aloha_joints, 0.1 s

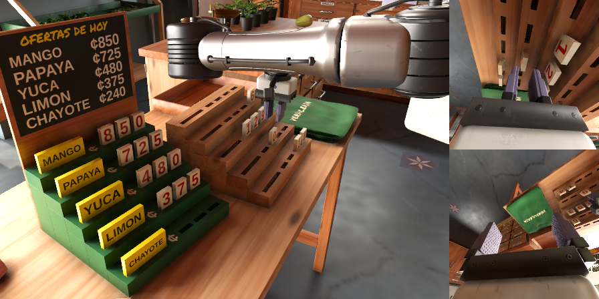R joints 121 63 -96 130 -65 98 -113, 359 -269 429, 0 0 -100, 0 100 0, 94. L joints 82 25 -99 104 80 -80 14, 473 53 153, 0 0 -100, 92 39 0, 22. Torso joints 466. Camera -179 747 573, 68 -54 -49, -62 -78 1
[1.430, 0.431, -1.732, 1.808, 1.391, -1.389, 0.238, 0.23, 2.115, 1.102, -1.673, 2.262, -1.136, 1.709, -1.964, 1.00, 0.466]

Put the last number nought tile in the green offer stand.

[1.383, 0.427, -1.752, 1.780, 1.342, -1.353, 0.235, 0.23, 2.115, 1.102, -1.672, 2.262, -1.136, 1.709, -1.964, 1.00, 0.466]
